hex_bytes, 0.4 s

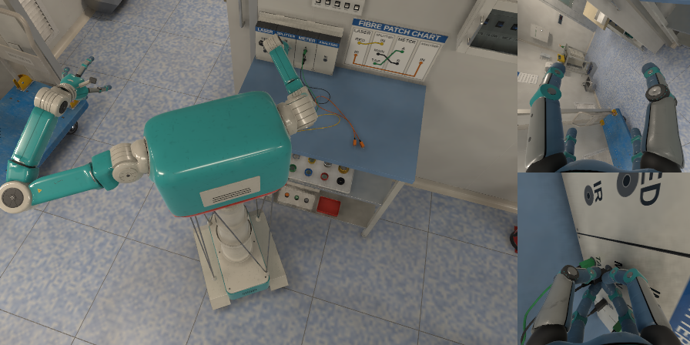R 112 1264 1376, 27 76 60, 87 -45 18, 6, tips 0 -15 121, 6 0 117, 0 5 116, -12 0 121. L -588 936 899, 11 47 88, 91 30 -27, 126, tips 0 73 123, 73 0 123, 0 -73 123, -73 0 123. Base. Camera 1364, -1 87 49, 100 1 0

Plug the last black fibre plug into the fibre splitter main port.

82281782C7E983F7F4FFF8008157ED7D88007E08007E67E782C8007D97FF8027FC800800800000800800800800800800800800800800800800800800800
